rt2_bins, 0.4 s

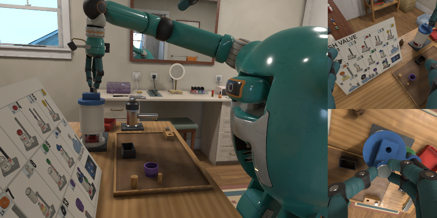R 575 -209 229, 2 -4 -100, 39 -92 4, 13, tips 0 -15 144, 12 15 146, -12 15 146. L 425 231 425, 70 -45 -56, -57 -82 -4, 126, tips 0 75 145, 12 -74 147, -12 -74 147. Base. Camera 495 589 333, -19 -95 -23, -98 18 5

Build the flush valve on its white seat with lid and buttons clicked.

0 128 128 121 129 128 127 255 128 128 128 128 128 128 128 128 128 128 128 128 128 128 128 0 128 128 128 128 128 128 128 128 128 128 128 128
